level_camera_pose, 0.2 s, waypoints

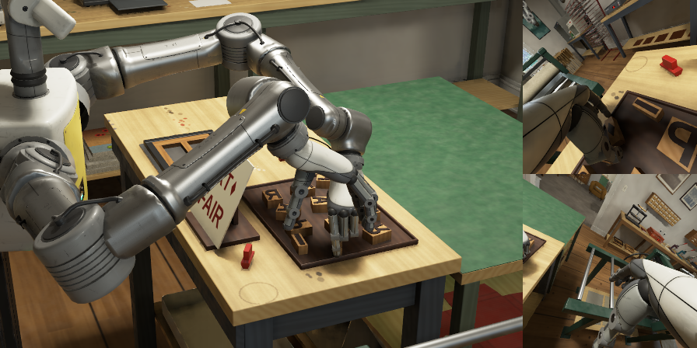R 99 661 1205, 0 100 0, 100 0 9, 104, tips 9 -10 133, 25 112 135, 7 113 135, -11 113 131. L 151 900 1545, 0 100 1, 9 -1 100, 39, tips 12 -13 134, 16 -89 135, 7 -47 80, -10 -43 72. Base. Camera 928, 0 44 90, 100 0 0
R525665551500600500600500509104t500500500i500500500m500500500r500500500 L538725636500600501509499600039t500500500i500500500m500500500r500500500 B500500500

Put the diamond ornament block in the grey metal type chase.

L538725636499600500508500600028t502491500i500511500
